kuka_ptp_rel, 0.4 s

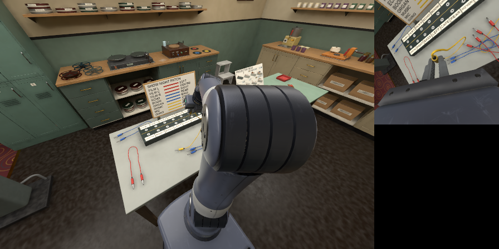R joints 33 5 99 20 53 -22, 435 -174 348, 48 0 -88, -30 -94 -17, 13. Torso joints 584. Base. Head -31 45. Camera 9 111 762, 60 -37 -71, -52 -85 0

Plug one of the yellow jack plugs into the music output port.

PTP_REL {A1 2.67, A2 15.66, A3 -9.94, A4 2.43, A5 -3.78, A6 -6.83}
GRIP(0.4)
